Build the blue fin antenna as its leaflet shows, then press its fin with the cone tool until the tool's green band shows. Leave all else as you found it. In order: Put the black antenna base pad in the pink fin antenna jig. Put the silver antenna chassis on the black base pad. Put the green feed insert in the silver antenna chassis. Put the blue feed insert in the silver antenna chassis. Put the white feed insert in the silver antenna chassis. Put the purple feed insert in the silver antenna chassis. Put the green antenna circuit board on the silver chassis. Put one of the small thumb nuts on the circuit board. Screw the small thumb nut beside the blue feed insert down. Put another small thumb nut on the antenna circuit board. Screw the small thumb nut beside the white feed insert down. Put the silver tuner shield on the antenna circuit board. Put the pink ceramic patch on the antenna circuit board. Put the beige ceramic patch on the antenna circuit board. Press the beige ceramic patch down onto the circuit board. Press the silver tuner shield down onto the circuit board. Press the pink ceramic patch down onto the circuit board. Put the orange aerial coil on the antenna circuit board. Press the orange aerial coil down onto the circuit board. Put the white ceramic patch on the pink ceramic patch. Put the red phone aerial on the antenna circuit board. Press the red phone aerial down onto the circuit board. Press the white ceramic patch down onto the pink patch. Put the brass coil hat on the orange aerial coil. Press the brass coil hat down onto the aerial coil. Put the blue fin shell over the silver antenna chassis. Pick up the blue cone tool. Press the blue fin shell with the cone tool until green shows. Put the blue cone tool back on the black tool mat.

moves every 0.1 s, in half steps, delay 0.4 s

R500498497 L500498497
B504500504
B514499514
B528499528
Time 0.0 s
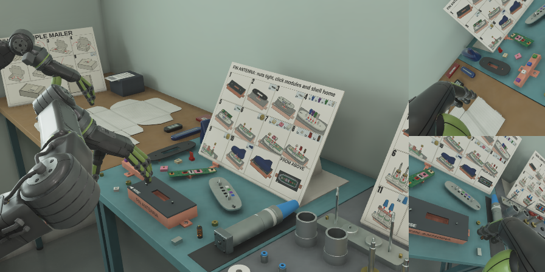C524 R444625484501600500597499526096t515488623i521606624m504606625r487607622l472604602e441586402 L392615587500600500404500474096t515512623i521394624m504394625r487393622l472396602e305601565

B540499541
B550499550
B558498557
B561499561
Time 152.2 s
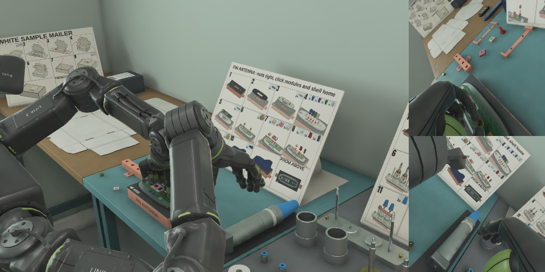C524 R503623457501600501569499573096t515488623i521606624m504606625r487607622l472604602e486609369 L467647504498600501523502403003t518467607i519443608m506455563r490457556l478458551e421586530

L503500498497612500500
L502500496497612500500e439522576
L501500494498612501500
L501500494498608501500
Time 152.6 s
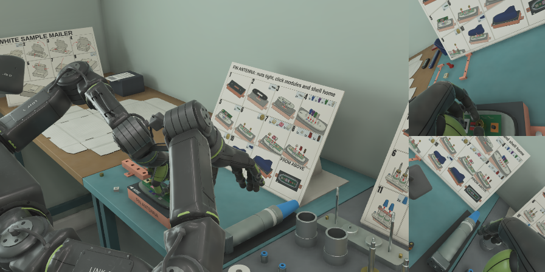C524 R503623457501600501569499573096t515488623i521606624m504606625r487607622l472604602e486609369 L468647505498600501445500417003t518467607i519443608m506455563r490457556l478458551e411586545

L501500494497604500500e450548556
L500498493497598500500
L498498494497594500500
L497498492497590500500
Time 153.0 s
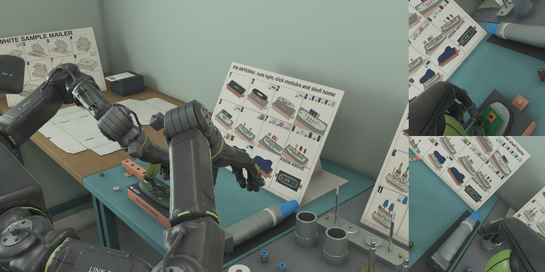C524 R503623457501600501569499573096t515488623i521606624m504606625r487607622l472604602e486609369 L468647505498600501401498483003t518467607i519443608m506455563r490457556l478458551e398593561

L498498494497588500500
L497498492498590501500
L495498494498596501500
L495498494497602502500
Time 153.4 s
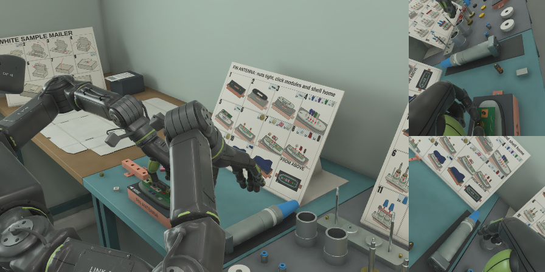C524 R503623457501600501569499573096t515488623i521606624m504606625r487607622l472604602e486609369 L469647505499600502414498551003t517467607i519443609m506455563r490457556l478458551e394603568

L495498494497606502500
L494498495498610501500
L492498496500612503500
L492500496500614503500e573480417
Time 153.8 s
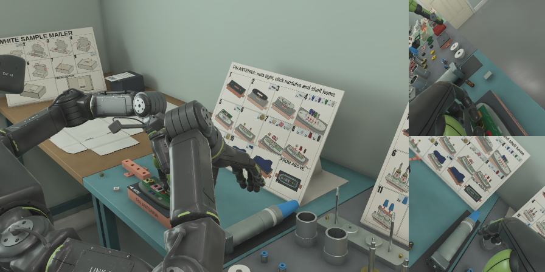C524 R503623457501600501569499573096t515488623i521606624m504606625r487607622l472604602e486609369 L469647504499600502467498594003t518467607i519443609m506455563r490457556l478458551e402614564

L493500498500606503500e560454419
L493500498500592503500e541446428
L494498499500562503500
L494498499501526502500
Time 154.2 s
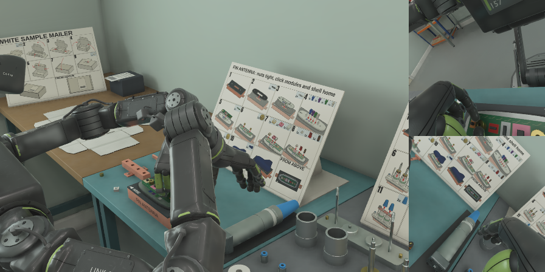C524 R503623457501600501569499573096t515488623i521606624m504606625r487607622l472604602e486609369 L469647503500600501547499588003t518467607i519443609m506455563r490457556l478458551e417615549

hold
L496498501501500502500
hold
hold
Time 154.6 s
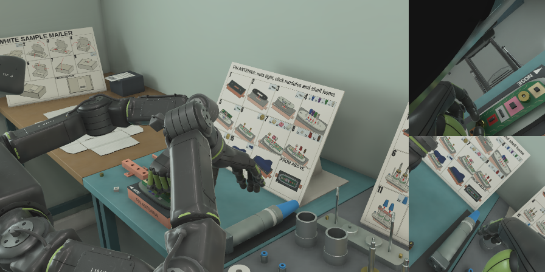C524 R503623457501600501569499573096t515488623i521606624m504606625r487607622l472604602e486609369 L468647503499600500581500558003t518467607i519443609m506455563r490457556l478458551e423608540

L496500501t501493496i501508495e499488498
L496502501500492500500t500497498i500504498e494484505
L497502500502466499500t500501500i500499500
L498502501502438499500t500503500i500497500
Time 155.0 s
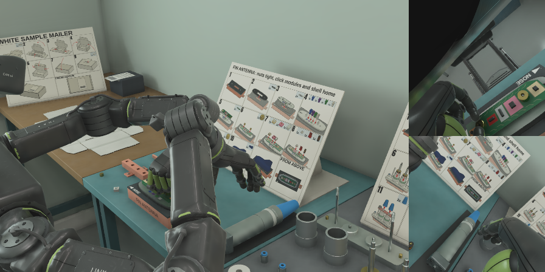C524 R503623457501600501569499573096t515488623i521606624m504606625r487607622l472604602e486609369 L468647503499600501581501558003t518467607i519443609m506455563r490457556l478458551e423608539

L498502501500416500500t500505500i500495500e453498564
L498500501500402500500t501505501i500495500
L500496503502394499500
L500496503502394499500t500499500i499497500m500501503r500502502l500501502e424474565
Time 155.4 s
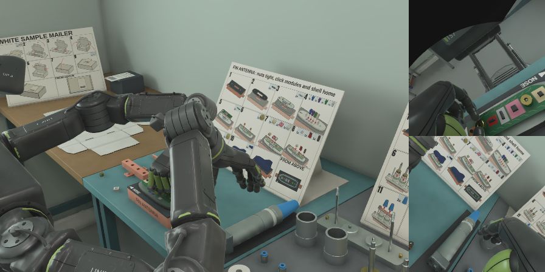C524 R503623457501600501569499573096t515488623i521606624m504606625r487607622l472604602e486609369 L468647503499600501566499575004t518468607i519443608m506455563r490457556l478458551e420606544

L500496503499394498500m500502507r500502504l500501503
L498496504499394498500t499497499i499499500m500501508r500502507l501502506e427446539
L498496504500400497500m500501507l500501504
L497496502500406497500m500500505
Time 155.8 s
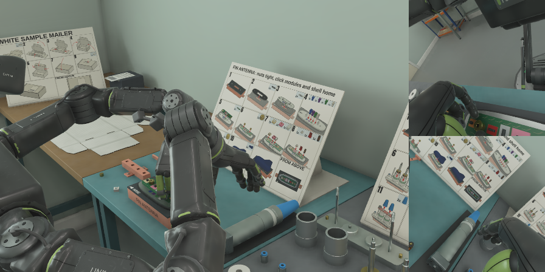C524 R503623457501600501569499573096t515488623i521606624m504606625r487607622l472604602e486609369 L469648503499600502498498600011t518472607i519437608m506455563r490457556l478458551e406603559

L497498502499412498500r500500502l500500502e461404474
L497498502500420497500i499500500r500500502
L497498502500424497500
L497498502500426500500l501500501e492398411
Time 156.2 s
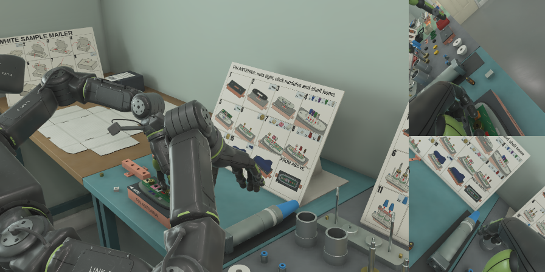C524 R503623457501600501569499573096t515488623i521606624m504606625r487607622l472604602e486609369 L469648504498600502431497572008t518470607i518437608m506457572r490459563l478460556e393589563

L495498504500424500500r500501501e501412403
L495498504502422499500m500500501l500500501e511450427
L495498504502412499500e530492463
L497498502502400499500l500501501e550520481
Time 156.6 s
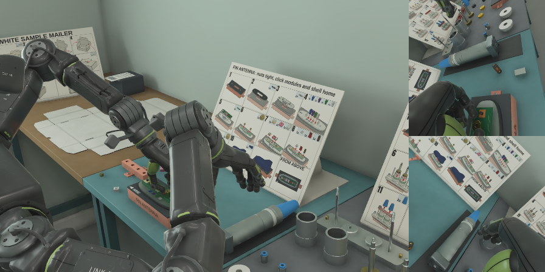C524 R503623457501600501569499573096t515488623i521606624m504606625r487607622l472604602e486609369 L469648504498600501403498523008t517469606i518437608m506457573r490459565l478460558e389567549

L497498502502394499500e559516459
L497498500502394499500
L495498496502396499500e564518441
L494498495502396499500e576554475
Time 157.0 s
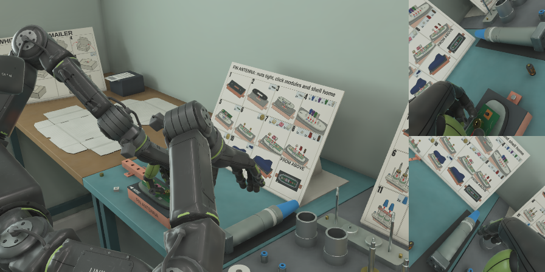C524 R503623457501600501569499573096t515488623i521606624m504606625r487607622l472604602e486609369 L468647505498600501408499460008t517469606i518436608m507457574r490460566l478460559e395563539

L493500498500396500500e581584496
L496500498500394500500e577600501
L495502496500394500500e569602497
L495502496500398503500
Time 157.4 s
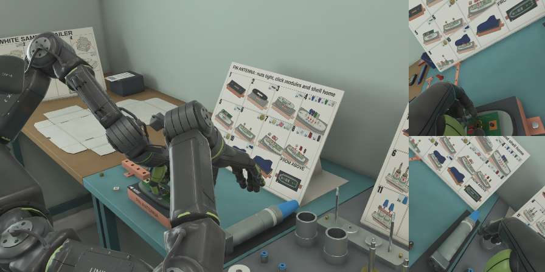C524 R503623456501600501569499573096t515488623i521606624m504606625r487607622l472604602e486609369 L468647504500600501462501407008t517469606i518436608m507457574r490460566l478461559e408568529

L493500498500404503500e530528463
L495500496500418500500e516502461
L496498498500454500500
hold
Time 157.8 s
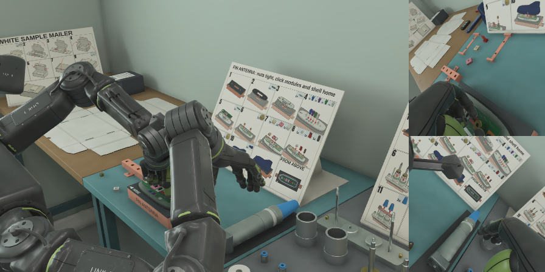C524 R503623457501600501569499573096t515488623i521606624m504606625r487607622l472604602e486609369 L467647504500600501538501407008t517469606i518436608m507457574r490460566l478461559e422586528

L496500501500498500500
L497498500
hold
Lt500495500i501505500
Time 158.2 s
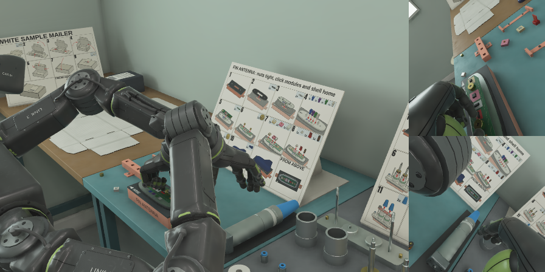C524 R503623457501600501569499573096t515488623i521606624m504606625r487607622l472604602e486609369 L467647504499600501569502428008t517469606i518436608m507457574r490460566l478461559e424586523

hold
Li501506500
Lt500502500i500506500
Lt500502499i500502499
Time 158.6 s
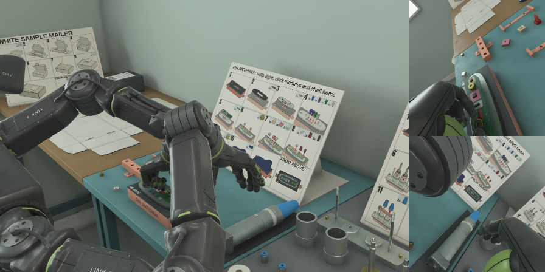C524 R503623457501600501569499573096t515488623i521606624m504606625r487607622l472604602e486609369 L467647504499600502570502428007t517469606i518437608m507457574r490460566l478461559e424586523

Lt501498498i501504497m500500498r500499499l501500499
L498500501498508501500i501502497m500500497r500500497l501499498
L498500501498534501500t501496499i501504498m500500497l501500497e495500511
L498500504499564498500t500497499m500500497r500500497e493504527
L498498504497586500500m500500497l500500498
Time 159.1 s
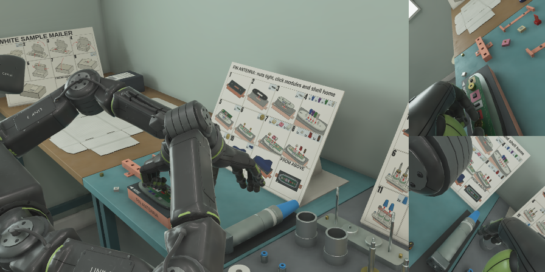C524 R503623457501600501569499573096t515488623i521606624m504606625r487607622l472604602e486609369 L467647504499600502570502428003t517468606i518442608m507457574r490460566l478461559e424586523

L498498504498598501500r500499498
L500500503500604500500l500499499e470494554
L501500502500604500500e460482554
L501500502498602501500
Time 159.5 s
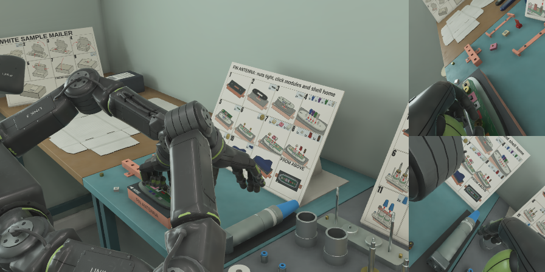C524 R503623457501600501569499573096t515488623i521606624m504606625r487607622l472604602e486609369 L467647504499600501543501410002t518466606i519442608m507457570r490460563l479461556e421586528

L501500502498604501500
L502500499498604501500t500496498i501506497m500499498r500499498l500500499
L502498499498604501500
L500498497498604501500t500495498i501507497m500499498l500499498
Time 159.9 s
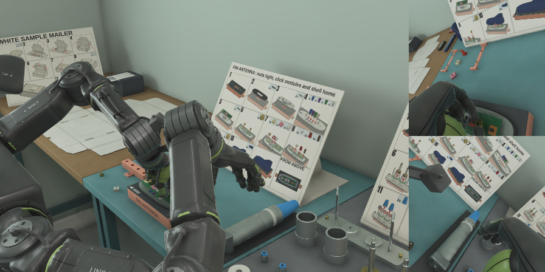C524 R503623457501600501569499573096t515488623i521606624m504606625r487607622l472604602e486609369 L467647505499600501468501405002t518466606i519442608m507457569r490459561l479460555e413583540

L499498496498602501500t501494497i501508496m500500498r499499498e445540564
L499498496498600501500
L499498496497596500500t501493496i502509495m500500497r500499498l500499498
L499498496497592500500
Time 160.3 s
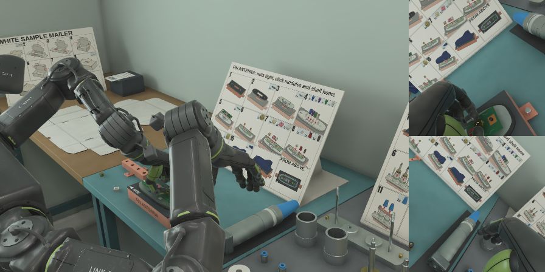C524 R503623457501600501569499573096t515488623i521606624m504606625r487607622l472604602e486609369 L468647505498600501411499454002t517466606i519442608m507456567r490458560l479460554e401589557

L499498496499590498500
L498498494500588500500
L498498494498592501500m500499499r499499499l500500499
L498498494498596501500
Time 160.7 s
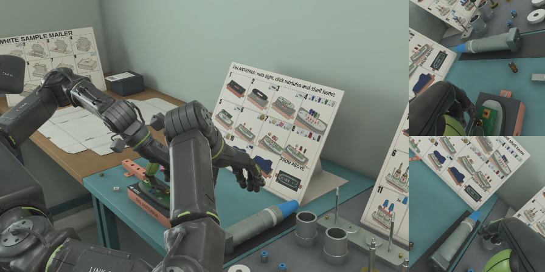C524 R503623457501600501569499573096t515488623i521606624m504606625r487607622l472604602e486609369 L469647505498600501403498525002t517466606i518442608m507456564r490458558l478458552e393599567

L498498494498600501500
L495498494498604501500
L495498494498606501500
L494498495500606503500e575504430
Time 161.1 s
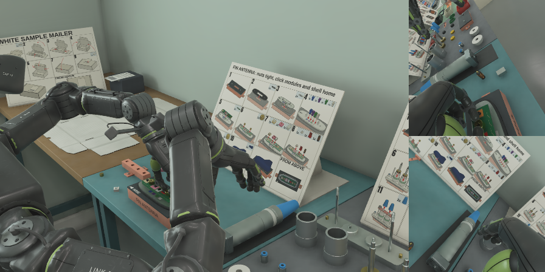C524 R503623457501600501569499573096t515488623i521606624m504606625r487607622l472604602e486609369 L469647504499600501440498580003t517466606i519442608m507455563r490457557l478458551e398610566

L494500495501604502500e569494425
L492500496501602502500e562474422
L493500498500596503500e551454424
L493500498501576502500e532448439
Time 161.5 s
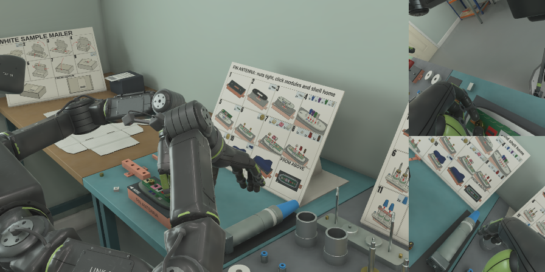C524 R503623457501600501569499573096t515488623i521606624m504606625r487607622l472604602e486609369 L469647503500600501512500599003t518467606i519443608m507455563r489457556l478458551e412616555

L494498499501540502500
hold
hold
L494498499503502500500
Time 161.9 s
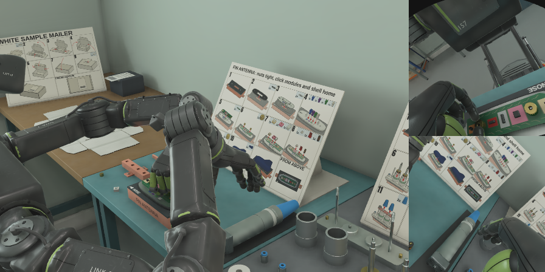C524 R503623457501600501569499573096t515488623i521606624m504606625r487607622l472604602e486609369 L468647503499600500574501567003t518467606i519443608m507455563r489457556l478458551e422608541

hold
hold
L494500499501498502500t500495498i500505498
L494500499501492502500t500499500i500501500
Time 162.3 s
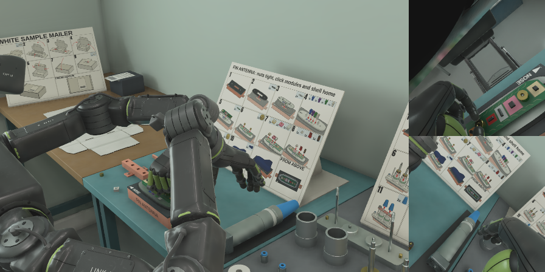C524 R503623457501600501569499573096t515488623i521606624m504606625r487607622l472604602e486609369 L468647503499600500581501559003t518467606i519443608m507455563r489457556l478458551e423607540

L497500500503468500500t500502500i500498500
L497500500503438500500t500504500i500496500e470496544
L498500501503414500500t500504500i500495500
L498498504503402500500
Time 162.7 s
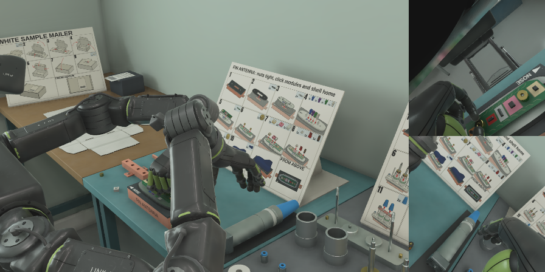C524 R503623457501600501569499573096t515488623i521606624m504606625r487607622l472604602e486609369 L468647503499600500580501561003t518467607i519443608m507455563r489457556l478458551e423607540

L498496504502396499500t500502500e430486573
L498496504502394499500t500499500i499498500m500501504r500501502l500501501
L498496504500394500500m500501506r501503504l501502505e424460553
L498498504499396498500r500501504l501501504
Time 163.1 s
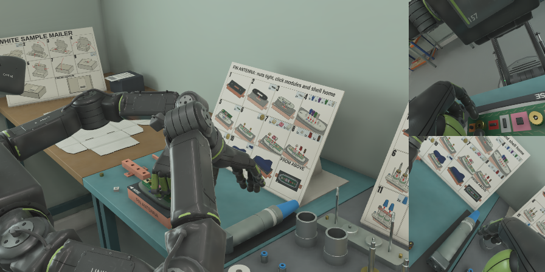C524 R503623457501600501569499573096t515488623i521606624m504606625r487607622l472604602e486609369 L469648503499600501534499594009t518471607i519438608m507455563r489457556l478458551e414607552

L498498504500402497500m500500506r500502506l501502504e437432519
L495498504502408499500m500500505l501501504
L495498504502416499500m500501505r500501505l500501504
L497498502500422497500r500500502e472392451
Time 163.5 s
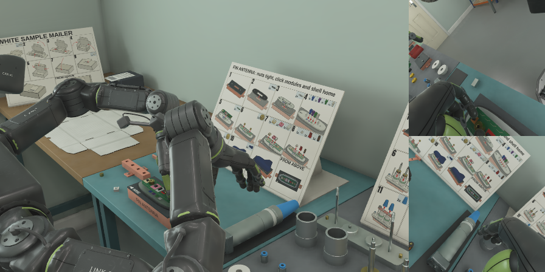C524 R503623457501600501569499573096t515488623i521606624m504606625r487607622l472604602e486609369 L469648503499600501459498591009t518470607i518436608m507456568r490459560l478460554e398599563

L497498502499424498500r500500502l500500502
L495498504500426500500e493390409
L495498504502426499500
L495498504502422499500e513448426
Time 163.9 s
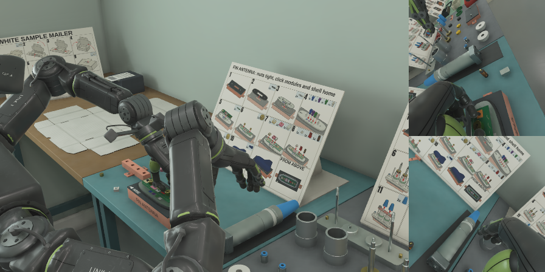C524 R503623457501600501569499573096t515488623i521606624m504606625r487607622l472604602e486609369 L469648504499600501413498549008t518470607i518436608m507457574r490460565l478461559e390579559

L495500504502412499500e530494466
L497498502502402499500e550522484
L498498501502396499500e560518464
L497498500502394499500
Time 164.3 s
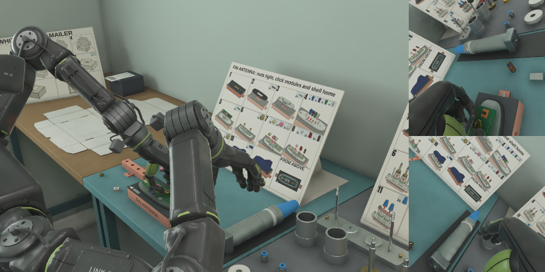C524 R503623457501600501569499573096t515488623i521606624m504606625r487607622l472604602e486609369 L468647504499600501400499496008t518470607i518436608m507457574r490460566l478461560e390561541

L496498498502394499500e564516439
L495498496502394499500e573552471
L493500498500396500500e578582495
L493500498500396500500e577600501
